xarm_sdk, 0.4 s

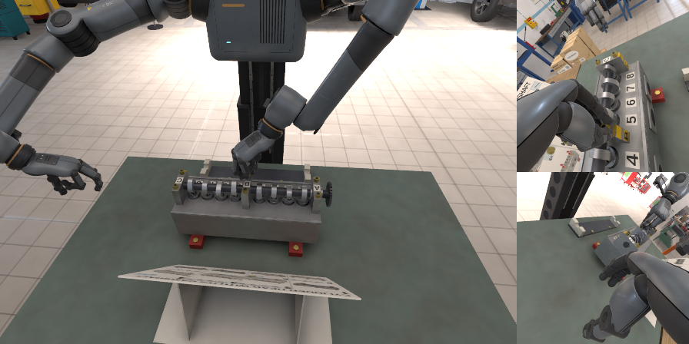R 474 -460 185, 1 0 -100, -34 94 0, 72, tips 17 2 124, 28 91 125, 6 91 125, -13 40 67. L 388 -1 198, 0 1 -100, -50 87 1, 4, tips 17 -36 124, 24 -56 124, 6 -57 123, -14 -43 57. Base. Camera 912 87 704, -72 -8 -69, -9 100 -2
right.set_servo_cartesian([474.2, -460.5, 184.8, 180.0, 0.6, -160.2])
right.set_gripper_position(639)
right.move_thumb(16.6, 2.3, 123.8)
right.move_index(27.6, 90.9, 124.7)
right.move_middle(5.6, 91.0, 124.6)
right.move_ring(-13.1, 40.1, 66.9)
left.set_servo_cartesian([388.2, -0.8, 197.6, 179.5, 0.1, -150.0])
left.set_gripper_position(36)
left.move_thumb(16.8, -36.1, 123.6)
left.move_index(24.3, -56.0, 124.3)
left.move_middle(5.6, -57.3, 123.3)
left.move_ring(-13.6, -42.9, 56.6)
base.move(0.0, 0.0, 0.0)

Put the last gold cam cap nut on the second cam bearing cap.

right.set_servo_cartesian([474.2, -460.6, 184.6, 180.0, 0.6, -160.2])
right.set_gripper_position(636)
right.move_thumb(16.7, 2.6, 123.7)
right.move_index(28.0, 90.8, 124.6)
right.move_middle(5.6, 90.7, 124.5)
right.move_ring(-13.2, 40.0, 66.4)
left.set_servo_cartesian([386.1, -3.0, 196.2, 179.7, -0.3, -174.8])
left.set_gripper_position(0)
left.move_thumb(17.6, -47.6, 119.7)
left.move_index(24.3, -50.1, 122.1)
left.move_middle(5.6, -51.6, 120.5)
left.move_ring(-13.5, -43.0, 56.7)
